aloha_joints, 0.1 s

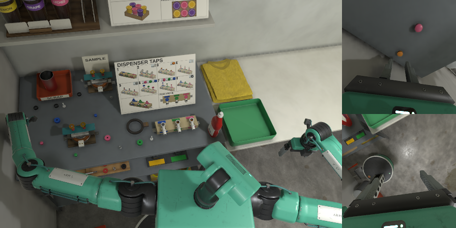R joints 53 111 -37 134 -69 94 -151, 308 -463 341, 0 0 -100, 0 -100 0, 110. L joints 59 78 -78 50 -97 76 -71, 426 863 57, -17 18 -97, -72 -69 0, 32. Torso joints 726. Base. Camera -196 209 1453, 52 -8 -85, 0 -100 10
[1.029, 1.354, -1.368, 0.880, -1.698, 1.319, -1.245, 0.29, 0.927, 1.933, -0.651, 2.333, -1.203, 1.639, -2.628, 1.00, 0.726, 0.000, 0.000, 0.000]

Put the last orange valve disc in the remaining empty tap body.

[1.009, 1.340, -1.372, 0.861, -1.687, 1.297, -1.249, 0.29, 0.927, 1.933, -0.650, 2.333, -1.203, 1.639, -2.628, 1.00, 0.726, 0.000, 0.000, 0.000]
